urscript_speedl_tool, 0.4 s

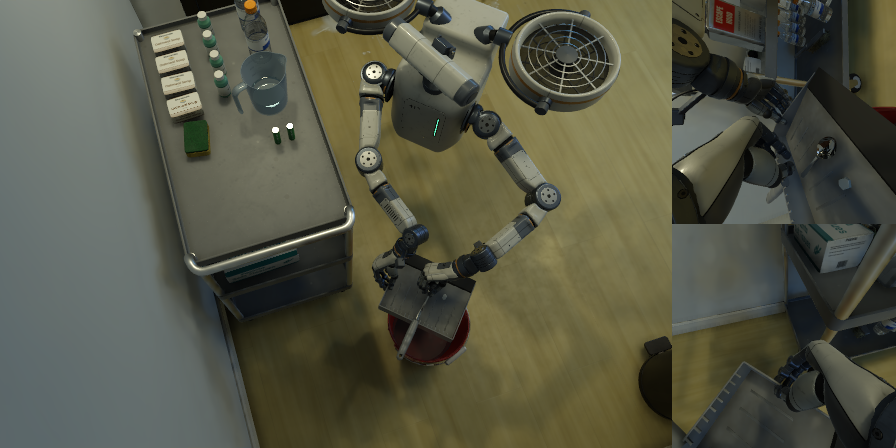R 119 1810 480, 14 81 -58, -92 32 23, 0, tips 15 38 124, 22 52 125, 4 52 125, -13 50 120, -28 51 109. L 239 1771 451, -26 79 -55, 91 1 -41, 0, tips 15 -37 124, 16 -56 125, 6 -44 74, -10 -40 66, -21 -39 60. Camera 2300, -2 93 36, 100 2 0

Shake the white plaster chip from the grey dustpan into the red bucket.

speedl(in_tool([-0.039, 0.026, 0.062, 0.00, 0.00, 0.00]), a=5) # right
rq_move(255) # right
set_thumb([0.000, 0.000, 0.000]) # right
set_index([0.000, 0.000, 0.000]) # right
set_middle([0.000, 0.000, 0.000]) # right
set_ring([0.000, 0.000, 0.000]) # right
set_little([0.000, 0.000, 0.000]) # right
speedl(in_tool([0.047, 0.001, 0.062, 0.00, 0.00, 0.00]), a=5) # left
rq_move(254) # left
set_thumb([0.000, 0.000, 0.000]) # left
set_index([0.000, 0.000, 0.000]) # left
set_middle([0.000, 0.000, 0.000]) # left
set_ring([0.000, 0.000, 0.000]) # left
set_little([0.000, 0.000, 0.000]) # left
